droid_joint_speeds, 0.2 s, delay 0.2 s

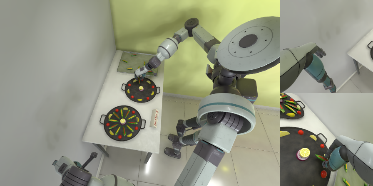R joints 105 58 -115 121 34 -46 58, 634 -195 922, 11 -10 -99, 88 47 5, 3, tips 21 41 153, 24 75 155, 9 54 86. L joints 35 65 11 95 65 -84 0, 639 658 1151, 0 0 -100, -100 0 0, 119, tips 21 13 152, 30 -130 154, 6 -130 154. Torso joints 524. Base. Camera 332 611 1925, 19 -54 -82, -93 -38 3

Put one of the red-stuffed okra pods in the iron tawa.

[-0.11, -0.01, 0.00, -0.06, -0.11, 0.08, 0.00, 1.00, 0.000, 0.000, 0.000, 0.000, 0.000, 0.000, 0.000, 0.000, 0.000, 0.00, 0.00, 0.00, 0.00, 0.00, 0.00, 0.00, 0.00, 0.000, 0.000, 0.000, 0.000, 0.000, 0.000, 0.000, 0.000, 0.000, 0.000, 0.000, 0.000, 0.00]
